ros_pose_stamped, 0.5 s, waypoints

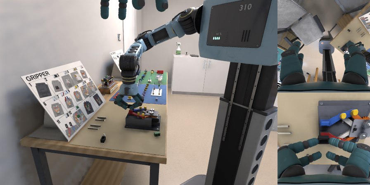R 395 -260 76, 0 -1 -100, -77 64 0, 20, tips 19 -18 108, 19 18 109, -19 13 106, -19 -13 106. L 563 87 448, 0 0 -100, 0 -100 0, 112, tips 19 66 131, 19 -66 131, -19 -66 131, -19 66 131. Base. Camera 695 350 401, -47 -82 -33, -87 50 0
right_pose: {position: {x: 0.3952, y: -0.2600, z: 0.0757}, orientation: {x: 0.427, y: -0.904, z: 0.003, w: 0.001}}
right_gripper: {position: 0.0200}
right_thumb: {thumb_x: 0.0186, thumb_y: -0.0183, thumb_z: 0.1084}
right_index: {index_x: 0.0186, index_y: 0.0180, index_z: 0.1092}
right_middle: {middle_x: -0.0186, middle_y: 0.0129, middle_z: 0.1063}
right_ring: {ring_x: -0.0186, ring_y: -0.0129, ring_z: 0.1062}
left_pose: {position: {x: 0.5634, y: 0.0870, z: 0.4475}, orientation: {x: -1.000, y: 0.000, z: 0.002, w: 0.001}}
left_gripper: {position: 0.1117}
left_thumb: {thumb_x: 0.0186, thumb_y: 0.0661, thumb_z: 0.1310}
left_index: {index_x: 0.0186, index_y: -0.0661, index_z: 0.1310}
left_middle: {middle_x: -0.0186, middle_y: -0.0661, middle_z: 0.1310}
left_ring: {ring_x: -0.0186, ring_y: 0.0662, ring_z: 0.1310}
base: {forward: 0.0000, left: 0.0000, turn_left: 0.000}

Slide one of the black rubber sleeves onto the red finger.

right_pose: {position: {x: 0.3960, y: -0.2538, z: 0.0671}, orientation: {x: 0.427, y: -0.904, z: 0.002, w: -0.001}}
right_gripper: {position: 0.0051}
right_thumb: {thumb_x: 0.0186, thumb_y: -0.0143, thumb_z: 0.1065}
right_index: {index_x: 0.0186, index_y: 0.0113, index_z: 0.1059}
right_middle: {middle_x: -0.0186, middle_y: 0.0127, middle_z: 0.1061}
right_ring: {ring_x: -0.0186, ring_y: -0.0126, ring_z: 0.1061}
left_pose: {position: {x: 0.5631, y: 0.0866, z: 0.4476}, orientation: {x: -1.000, y: 0.000, z: 0.001, w: 0.000}}
base: {forward: 0.0001, left: 0.0000, turn_left: 0.000}
